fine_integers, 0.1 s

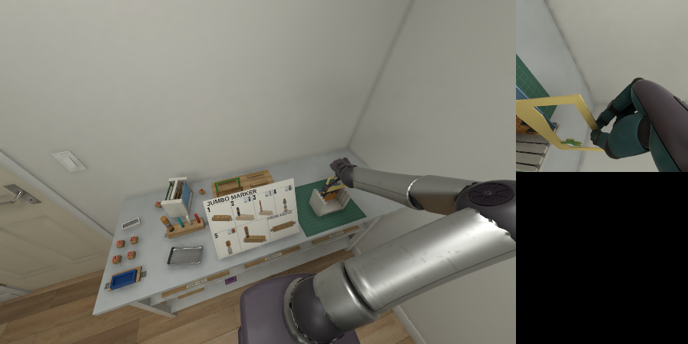R 531 -339 268, 19 -59 -78, 98 16 12, 0, tips 15 38 124, 17 52 125, 6 43 68, -10 40 61, -21 39 56. Base. Camera 22 139 857, 70 -11 -70, -15 -99 0
53051,-33897,26769,16779,18887,-4426,0,1469,3819,12387,1657,5159,12547,639,4333,6841,-981,4007,6144,-2066,3863,5600,0,0,0

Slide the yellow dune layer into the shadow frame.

53027,-33918,26777,16796,18874,-4441,0,1586,4219,12249,1698,4769,12420,637,4333,6829,-1004,4046,6144,-2012,3852,5615,5,-14,-1
